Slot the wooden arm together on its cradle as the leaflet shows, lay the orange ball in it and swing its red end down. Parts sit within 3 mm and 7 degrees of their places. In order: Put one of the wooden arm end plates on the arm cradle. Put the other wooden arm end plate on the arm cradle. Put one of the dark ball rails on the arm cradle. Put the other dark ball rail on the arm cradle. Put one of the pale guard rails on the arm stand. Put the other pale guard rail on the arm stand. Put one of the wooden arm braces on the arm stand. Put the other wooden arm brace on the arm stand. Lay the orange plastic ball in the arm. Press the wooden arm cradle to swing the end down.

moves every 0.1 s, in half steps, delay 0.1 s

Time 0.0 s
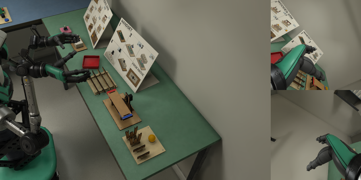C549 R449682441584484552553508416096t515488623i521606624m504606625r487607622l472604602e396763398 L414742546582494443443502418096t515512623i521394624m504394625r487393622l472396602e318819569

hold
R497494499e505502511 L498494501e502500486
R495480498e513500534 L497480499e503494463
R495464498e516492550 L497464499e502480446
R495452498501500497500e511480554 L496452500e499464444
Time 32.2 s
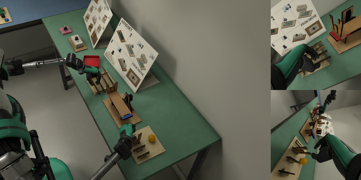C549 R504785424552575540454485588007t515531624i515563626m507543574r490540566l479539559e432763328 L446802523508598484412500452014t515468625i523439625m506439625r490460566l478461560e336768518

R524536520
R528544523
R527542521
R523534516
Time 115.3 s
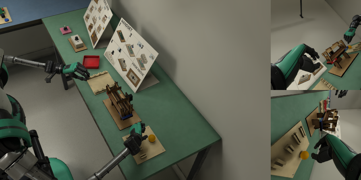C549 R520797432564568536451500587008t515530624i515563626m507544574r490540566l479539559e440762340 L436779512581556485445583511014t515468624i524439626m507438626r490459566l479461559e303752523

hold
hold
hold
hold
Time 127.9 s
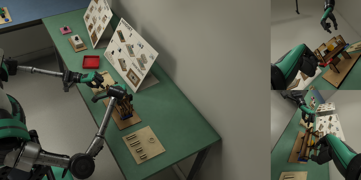C549 R486765460525596509476497597017t515524624i516569625m506543574r490540566l479539560e453750364 L461791504581556484445583510000t521456581i518453624m506457575r490460566l478461560e327767519

R500504412510480467500 L520510496
R502504411510480467500 L514508496
R503502413510480467500 L508504499
R504502415510480469500 L504500498
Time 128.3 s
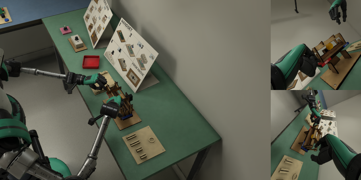C549 R487765442545587521462497592017t515524624i516569625m506543574r490540566l479539560e447751341 L465793503581556484445583511000t521456581i518453624m506457575r490460566l478461560e331769518

R501504429508484474500
R502502451505488482500
R501500473502492490500
R502500490
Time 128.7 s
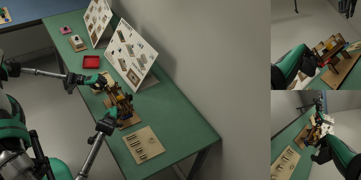C549 R488765430556577531452499588017t515524624i516569625m506543574r490540566l479539560e439747323 L465793503581556484445583511000t521456581i518453624m506457575r490460566l478461560e332769518

hold
hold
hold
L499500498
L500502500
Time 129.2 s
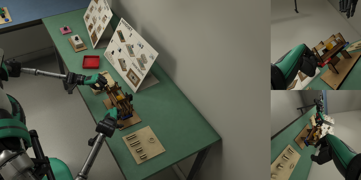C549 R488766429556576532451500587017t515524624i516569625m506543574r490540566l479539560e438746322 L466793503581556484445583511000t521456581i518453624m506457575r490460566l478461560e332769518

L500504500
L500508500
L499510498498500501500
L501510497
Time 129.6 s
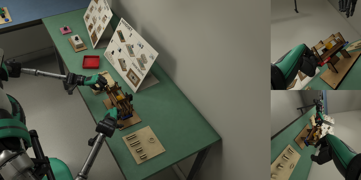C549 R488766429556577532451500587017t515524624i516569625m506543574r490540566l479539560e438746322 L466794503581556484445583510000t521456581i518453624m506457575r490460566l478461560e332770517

L501510497
L499510498497500499500
L498512501495500498500
L499512503492500497500
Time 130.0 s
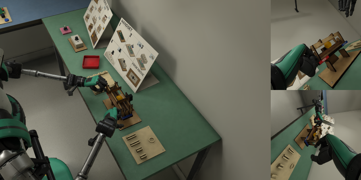C549 R488766429556577532451500587017t515524624i516569625m506543574r490540566l479539560e438746322 L466796502582555483445583509000t521456581i518453624m506457575r490460566l478461560e332771516

L500514500491500495500
L500514500491500495500
L500514500490500493500i499499500
L501512502489500494500
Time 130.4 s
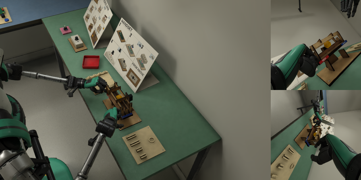C549 R488766429556577532451500587017t515524624i516569625m506543574r490540566l479539560e438746322 L465799502583551479448585504000t521456581i518453624m506457575r490460566l478461560e333773515

L500512500489500494500
L500512500491500495500i499497501
L500514500491500495500
L500512500489500494500
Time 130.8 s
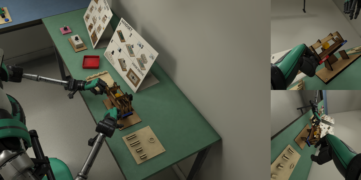C549 R488766429556577532451500587017t515524624i516569625m506543574r490540566l479539560e438746322 L465801502585546476452588497000t521456580i517452625m506457575r490460566l478461560e334775512

L500510500491500495500
L502506499494498496500i500501500
L502504499i500502499
Li500503499
